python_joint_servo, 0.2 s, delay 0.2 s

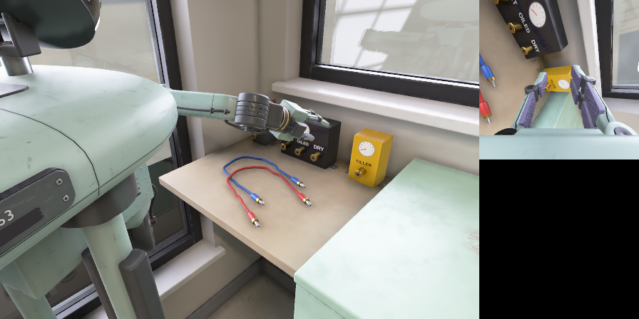R joints -42 109 70 133 -55 -70 29, 697 -264 190, 79 -42 -44, 23 -46 86, 42. Torso joints 581. Base. Camera -79 -386 519, 80 36 -48, 39 -92 -5
arm.servo_j([-0.730, 1.894, 1.223, 2.321, -0.963, -1.216, 0.505])
arm.gripper.move(0.042)
torso.move(0.581)
base.move(0.000, 0.000, 0.000)

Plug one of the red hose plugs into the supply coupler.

arm.servo_j([-0.724, 1.893, 1.225, 2.316, -0.998, -1.231, 0.527])
